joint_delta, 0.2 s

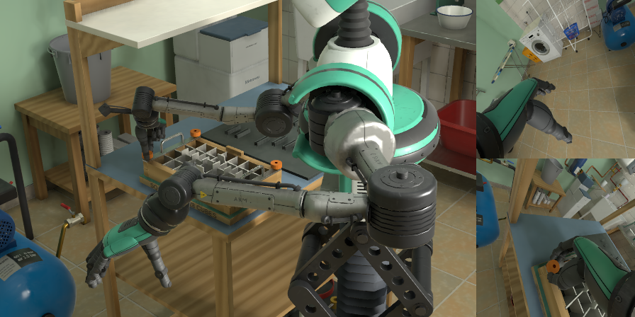R joints 40 10 -16 65 -19 -96 82, 586 -312 896, 1 0 -100, 24 -97 0, 25, tips 13 26 124, 24 66 125, 7 67 125, -10 42 57, -22 41 51. L joints 88 119 -89 129 82 -51 13, 337 450 1068, 0 0 -100, -100 0 0, 96, tips 15 12 123, 21 -106 124, 4 -106 125, -13 -107 122, -28 -104 102. Torso joints 349. Base. Camera -85 1411 1833, 21 -86 -47, -98 -22 -3

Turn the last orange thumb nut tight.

R419579497633618618266503t501498500i500503500m500501500r500500500l500500500 L500500501501500499501500 B500500500
